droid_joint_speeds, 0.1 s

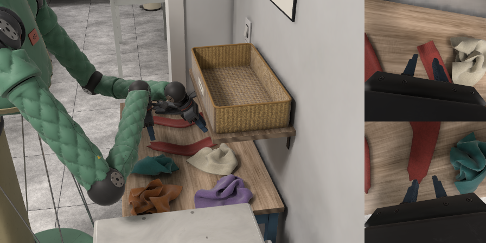R joints 34 26 -71 118 31 -99 75, 532 29 860, 17 0 -99, 1 -100 1, 36. L joints 21 22 -42 104 8 -77 38, 759 71 850, 57 -5 -82, -11 -99 -1, 38. Torso joints 856. Base. Camera 495 -1550 1871, 9 85 -52, 99 -12 -3

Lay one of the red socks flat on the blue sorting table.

[0.00, -0.11, -0.04, -0.17, -0.06, 0.07, -0.01, 0.67, 0.12, -0.04, -0.22, -0.18, -0.24, 0.07, 0.48, 0.70, 0.005, 0.000, 0.000, 0.00]
